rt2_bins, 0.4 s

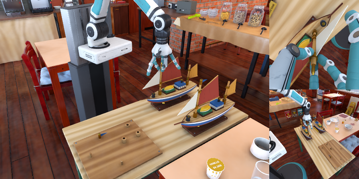R 549 54 245, 0 3 -100, -89 45 1, 11, tips 0 -15 145, 89 -29 145, 8 10 146, -8 11 146, -94 -31 144. Base. Camera 1147 -763 713, -60 61 -51, 72 70 -2

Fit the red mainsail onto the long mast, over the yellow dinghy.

0 128 129 121 126 128 128 254 128 128 128 128 128 128 128 128 128 128 128 128 128 128 128 128 128 128
